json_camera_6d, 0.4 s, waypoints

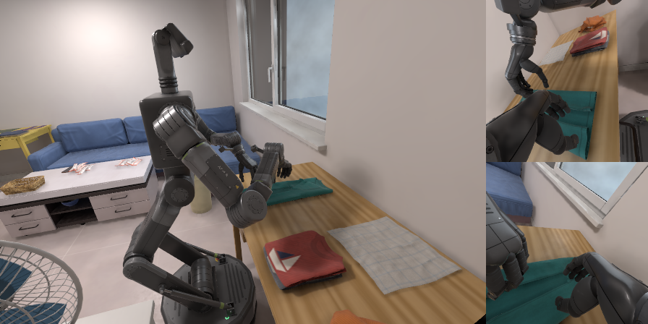R 163 75 1058, -2 86 52, 55 -42 72, 44, tips 15 17 124, 21 76 126, 4 76 125, -13 77 122, -28 79 109. L 23 95 1103, 2 96 29, -80 -16 58, 44, tips 15 -17 125, 21 -76 125, 4 -76 125, -13 -77 122, -28 -78 109. Base. Camera 1362, -7 -92 -39
{"right": {"position": [0.163, 0.075, 1.058], "rotation": [-0.837, -0.299, 0.458, 0.547, -0.423, 0.722], "gripper": 0.044, "thumb": [0.015, 0.017, 0.124], "index": [0.021, 0.076, 0.126], "middle": [0.004, 0.076, 0.125], "ring": [-0.013, 0.077, 0.122], "little": [-0.028, 0.079, 0.109]}, "left": {"position": [0.023, 0.095, 1.103], "rotation": [-0.602, 0.242, -0.761, -0.798, -0.163, 0.580], "gripper": 0.044, "thumb": [0.015, -0.017, 0.125], "index": [0.021, -0.076, 0.125], "middle": [0.004, -0.076, 0.125], "ring": [-0.013, -0.077, 0.122], "little": [-0.028, -0.078, 0.109]}, "base": [0.000, 0.000, 0.000]}

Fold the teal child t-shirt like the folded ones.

{"right": {"position": [0.071, 0.127, 1.025], "rotation": [-0.566, -0.497, 0.658, 0.824, -0.333, 0.458], "gripper": 0.043, "thumb": [0.015, 0.017, 0.124], "index": [0.021, 0.076, 0.126], "middle": [0.004, 0.076, 0.125], "ring": [-0.013, 0.077, 0.122], "little": [-0.028, 0.079, 0.109]}, "left": {"position": [0.016, 0.111, 1.129], "rotation": [-0.215, 0.197, -0.957, -0.974, 0.036, 0.226], "gripper": 0.044, "thumb": [0.015, -0.017, 0.125], "index": [0.021, -0.076, 0.126], "middle": [0.004, -0.076, 0.125], "ring": [-0.013, -0.077, 0.122], "little": [-0.028, -0.078, 0.109]}, "base": [0.000, 0.000, 0.000]}
